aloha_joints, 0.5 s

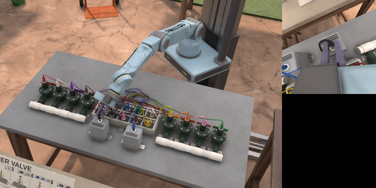R joints -22 68 5 35 -15 25 -5, 860 352 138, 76 33 -57, 43 -90 5, 13. Torso joints 476. Base. Camera 1264 1303 1268, -39 -60 -69, -85 52 3
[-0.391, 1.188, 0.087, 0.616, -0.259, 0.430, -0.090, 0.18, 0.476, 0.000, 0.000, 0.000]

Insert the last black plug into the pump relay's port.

[-0.391, 1.194, 0.085, 0.629, -0.256, 0.409, -0.080, 0.00, 0.476, 0.000, 0.000, 0.000]
